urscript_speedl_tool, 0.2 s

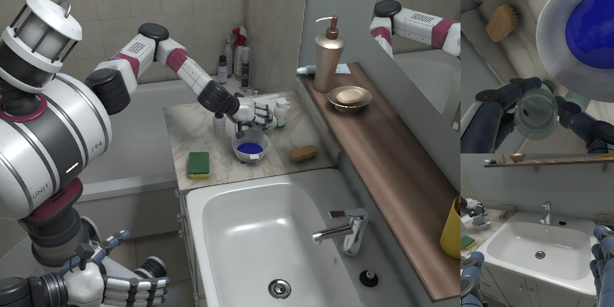R -161 763 516, 79 28 54, 57 0 -82, 126, tips 0 -75 145, 23 74 147, 0 74 147, -23 74 147. L 111 980 1198, 65 68 34, -76 57 31, 32, tips 0 25 144, 23 -4 146, 0 -25 146, -23 -17 147. Camera 1084, 1 68 73, 100 -1 0

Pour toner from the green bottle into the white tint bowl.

speedl(in_tool([0.000, 0.000, 0.000, 0.00, 0.00, 0.00]), a=5) # right
rq_move(0) # right
set_thumb([0.000, 0.000, 0.000]) # right
set_index([0.000, 0.000, 0.000]) # right
set_middle([0.000, 0.000, 0.000]) # right
set_ring([0.000, 0.000, 0.000]) # right
speedl(in_tool([0.006, 0.005, 0.005, 0.16, -0.20, 0.12]), a=5) # left
rq_move(220) # left
set_thumb([0.000, 0.000, 0.000]) # left
set_index([0.000, 0.000, 0.000]) # left
set_middle([0.000, 0.000, 0.000]) # left
set_ring([0.000, 0.000, 0.000]) # left
